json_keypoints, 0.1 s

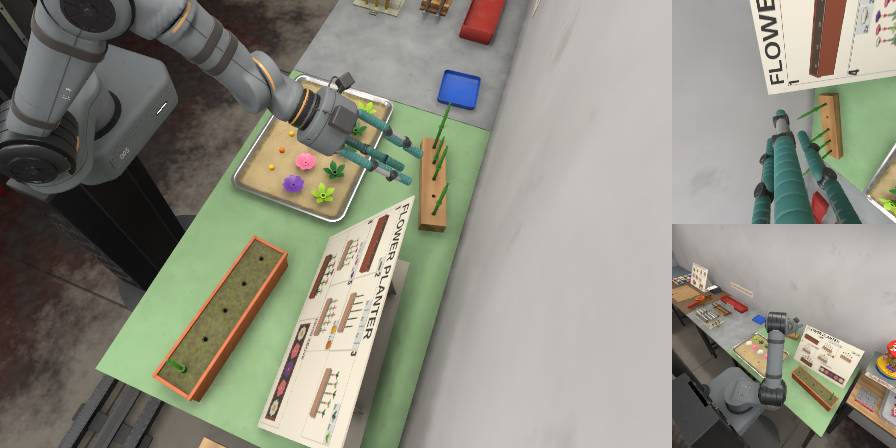R 680 122 264, 85 19 -49, -31 -58 -75, 45. Base. Camera 715 -353 871, -15 45 -88, 93 37 3
{"arm": {"points": [577.8, 100.2, 323.5, 689.7, 141.3, 288.5, 669.8, 103.6, 240.0]}, "base": [0.0, 0.0, 0.000]}

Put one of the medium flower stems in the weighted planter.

{"arm": {"points": [593.1, 113.3, 274.1, 700.8, 164.2, 238.6, 683.8, 125.1, 190.0]}, "base": [0.0, -0.1, 0.000]}
